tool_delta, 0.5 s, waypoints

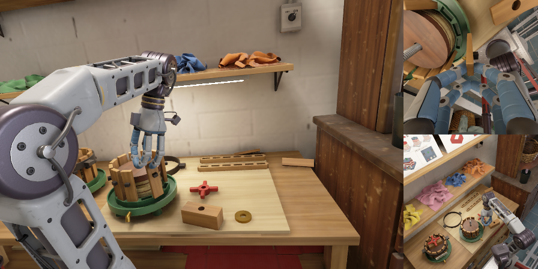R -182 250 581, -28 95 -12, 64 9 -76, 6, tips 18 -11 147, 18 11 147, -18 5 145, -18 -5 145. Base. Camera 458, -3 31 95, 99 11 0

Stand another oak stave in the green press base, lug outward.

R495460511501492533494t500516493i500476488m500481490r500519490
